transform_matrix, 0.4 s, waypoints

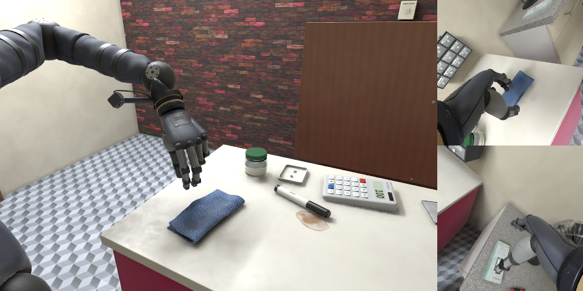R 562 78 240, 0 0 -100, 100 0 0, 96, tips 15 -12 123, 21 106 124, 4 106 125, -13 107 122, -28 104 102. L 316 497 65, 12 -3 -99, -85 51 -12, 43, tips 15 -18 124, 24 -75 125, 6 -76 125, -10 -40 66, -22 -39 60. Camera 654 75 376, -47 78 -41, 86 51 -2
right matrix: 0.000 1.000 -0.001 0.562 1.000 0.000 0.000 0.078 0.000 -0.001 -1.000 0.240; gripper: 0.096; thumb: 0.015 -0.012 0.123; index: 0.021 0.106 0.124; middle: 0.004 0.106 0.125; ring: -0.013 0.107 0.122; little: -0.028 0.104 0.102
left matrix: -0.506 -0.854 0.122 0.316 -0.862 0.506 -0.028 0.497 -0.038 -0.119 -0.992 0.065; gripper: 0.043; thumb: 0.015 -0.018 0.124; index: 0.024 -0.075 0.125; middle: 0.006 -0.076 0.125; ring: -0.010 -0.040 0.066; little: -0.022 -0.039 0.060

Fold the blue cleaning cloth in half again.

left matrix: -0.742 -0.666 0.084 0.324 -0.669 0.743 -0.017 0.483 -0.051 -0.069 -0.996 0.071; gripper: 0.042; little: -0.022 -0.040 0.059
